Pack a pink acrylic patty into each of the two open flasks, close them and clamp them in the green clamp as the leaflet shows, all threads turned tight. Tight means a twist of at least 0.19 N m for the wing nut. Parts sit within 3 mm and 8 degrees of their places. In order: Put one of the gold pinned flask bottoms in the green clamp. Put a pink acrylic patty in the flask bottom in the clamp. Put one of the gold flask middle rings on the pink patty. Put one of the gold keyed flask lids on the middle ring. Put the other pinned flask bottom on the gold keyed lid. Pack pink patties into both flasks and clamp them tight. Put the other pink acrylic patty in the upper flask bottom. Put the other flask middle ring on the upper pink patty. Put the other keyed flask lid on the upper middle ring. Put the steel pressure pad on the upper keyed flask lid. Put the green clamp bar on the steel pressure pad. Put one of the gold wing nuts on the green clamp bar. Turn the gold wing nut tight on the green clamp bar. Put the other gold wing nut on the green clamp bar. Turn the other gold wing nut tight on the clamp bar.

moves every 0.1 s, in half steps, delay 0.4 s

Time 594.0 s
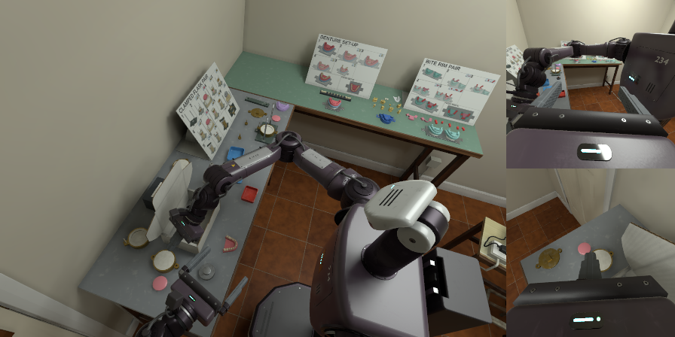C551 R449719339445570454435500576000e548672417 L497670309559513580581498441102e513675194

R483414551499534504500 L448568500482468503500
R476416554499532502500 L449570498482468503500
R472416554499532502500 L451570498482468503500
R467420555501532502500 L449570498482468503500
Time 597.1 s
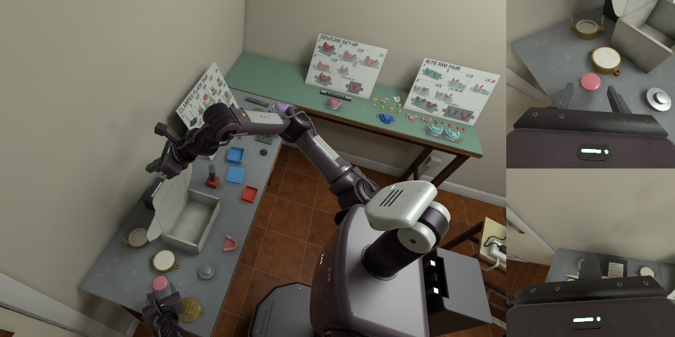C551 R436662375424564506507500600000e545643412 L443747314465564568589500546065e509692205

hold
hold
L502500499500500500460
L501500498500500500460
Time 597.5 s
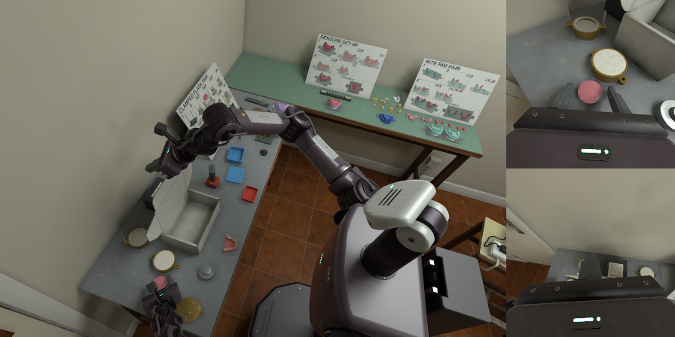C551 R436662375424564505507500600000e545643412 L439754322465564568589500546065e506696213

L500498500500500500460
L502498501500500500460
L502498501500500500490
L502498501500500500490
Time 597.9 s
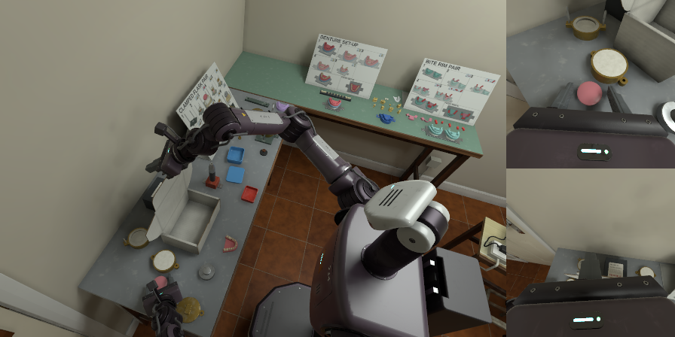C551 R436662375424564506507500600000e545643412 L439754322465564568589500546064e506696213

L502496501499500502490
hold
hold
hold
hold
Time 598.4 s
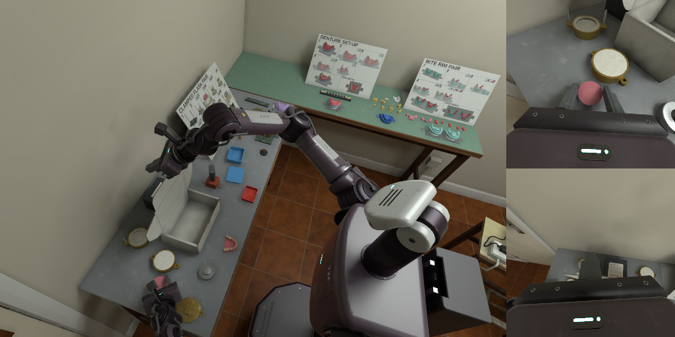C551 R436662375424564505507500600000e545643412 L438754322465564568589500546048e506696213

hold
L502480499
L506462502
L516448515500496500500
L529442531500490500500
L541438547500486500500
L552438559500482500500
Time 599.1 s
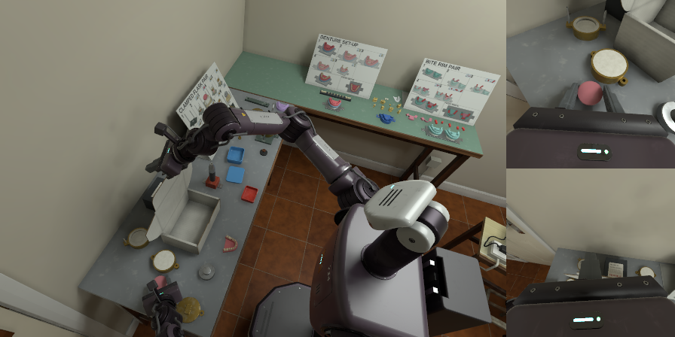C551 R436662375424564505507500600000e545643412 L438751322464564568589500546048e505695212

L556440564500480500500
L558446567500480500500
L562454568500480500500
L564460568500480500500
